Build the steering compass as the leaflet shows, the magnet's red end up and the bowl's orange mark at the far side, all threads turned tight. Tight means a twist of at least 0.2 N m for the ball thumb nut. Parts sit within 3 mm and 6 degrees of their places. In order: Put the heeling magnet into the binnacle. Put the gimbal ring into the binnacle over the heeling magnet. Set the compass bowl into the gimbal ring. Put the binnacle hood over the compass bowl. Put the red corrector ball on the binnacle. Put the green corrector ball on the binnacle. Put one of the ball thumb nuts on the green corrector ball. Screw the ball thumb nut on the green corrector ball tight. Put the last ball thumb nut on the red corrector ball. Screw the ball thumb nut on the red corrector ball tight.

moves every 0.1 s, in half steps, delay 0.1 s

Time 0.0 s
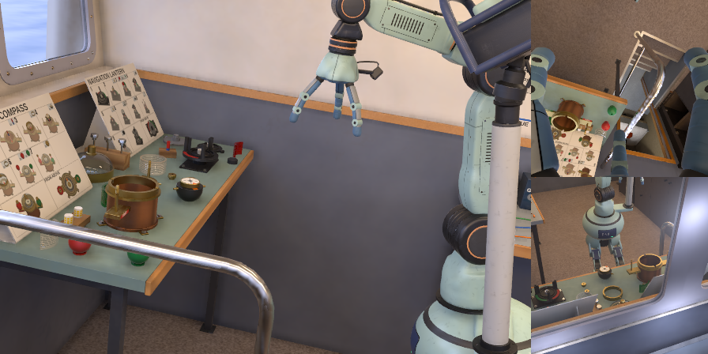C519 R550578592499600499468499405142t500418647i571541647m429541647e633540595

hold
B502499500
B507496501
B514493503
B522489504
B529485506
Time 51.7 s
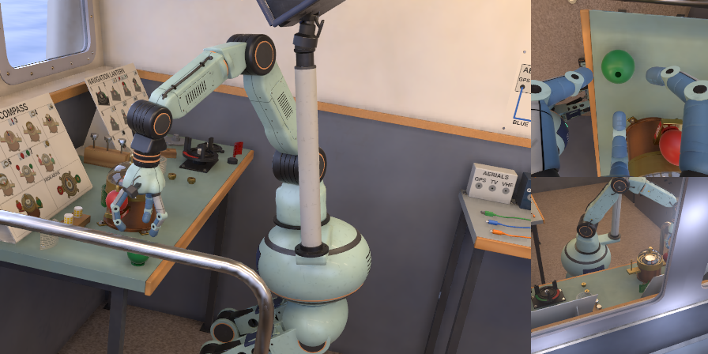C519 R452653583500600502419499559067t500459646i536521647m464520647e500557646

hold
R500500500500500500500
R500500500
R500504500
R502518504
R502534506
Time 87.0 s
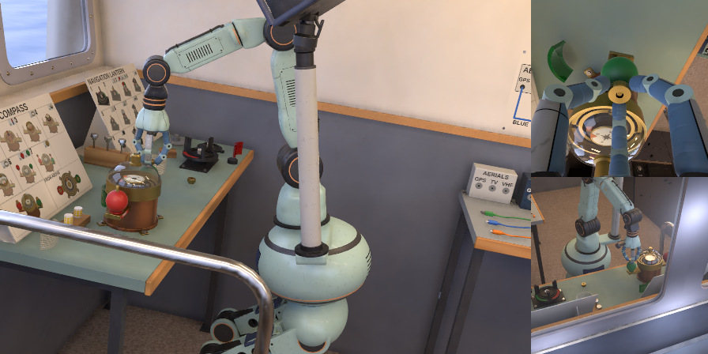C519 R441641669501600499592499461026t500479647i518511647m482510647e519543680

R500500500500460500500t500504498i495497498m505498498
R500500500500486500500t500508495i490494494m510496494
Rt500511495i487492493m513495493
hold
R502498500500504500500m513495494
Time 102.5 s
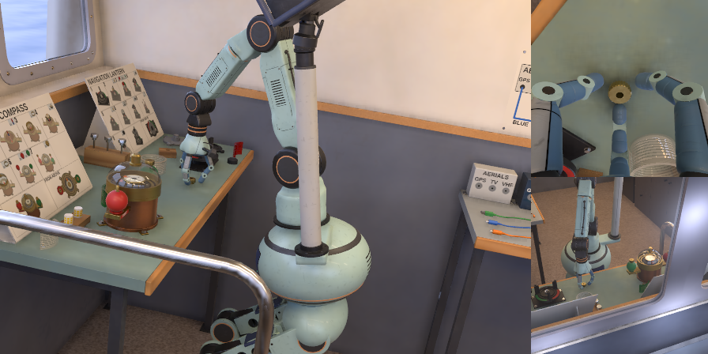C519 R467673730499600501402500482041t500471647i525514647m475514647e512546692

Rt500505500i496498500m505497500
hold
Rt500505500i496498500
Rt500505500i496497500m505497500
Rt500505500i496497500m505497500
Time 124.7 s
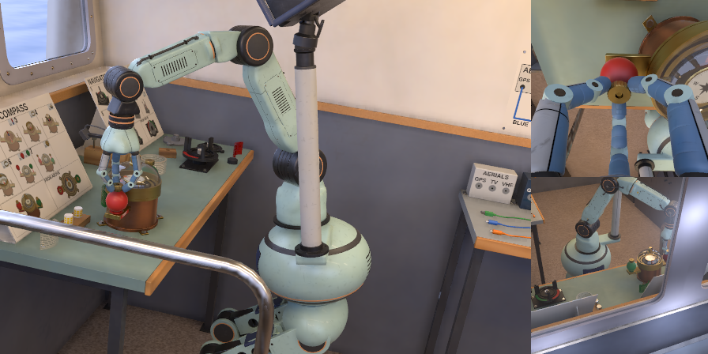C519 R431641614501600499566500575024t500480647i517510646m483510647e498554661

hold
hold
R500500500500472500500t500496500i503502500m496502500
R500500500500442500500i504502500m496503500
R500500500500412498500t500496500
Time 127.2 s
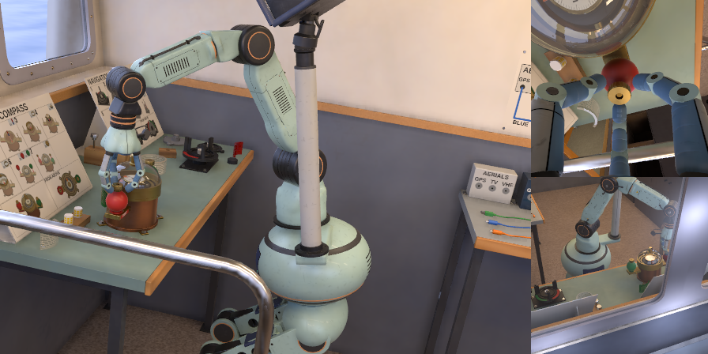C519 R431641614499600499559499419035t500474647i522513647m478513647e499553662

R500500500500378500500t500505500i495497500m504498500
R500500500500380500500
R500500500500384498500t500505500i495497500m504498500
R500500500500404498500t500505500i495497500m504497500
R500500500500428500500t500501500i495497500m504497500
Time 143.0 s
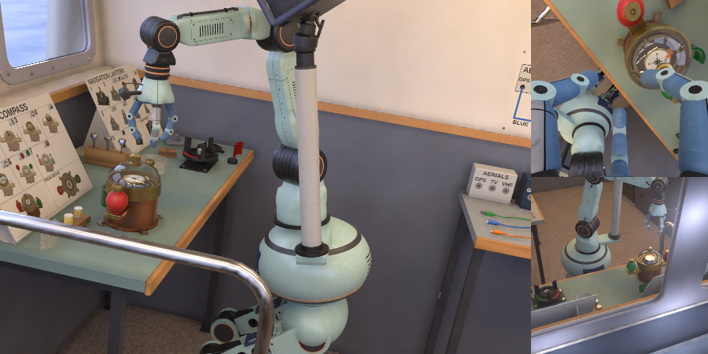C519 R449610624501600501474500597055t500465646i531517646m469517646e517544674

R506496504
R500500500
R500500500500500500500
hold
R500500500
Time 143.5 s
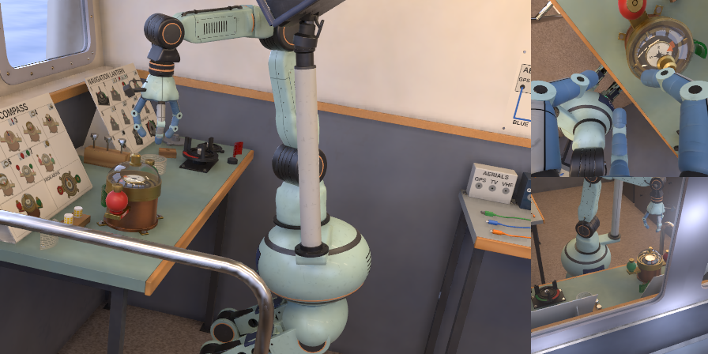C519 R451609625501600501474500597055t500465646i531517646m469517646e520543675

hold
hold
hold
hold
hold
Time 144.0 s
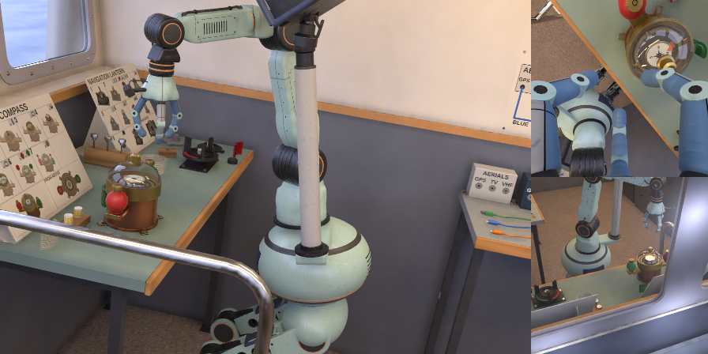C519 R451609625501600501474500597055t500465646i531517646m469517646e520543675

done
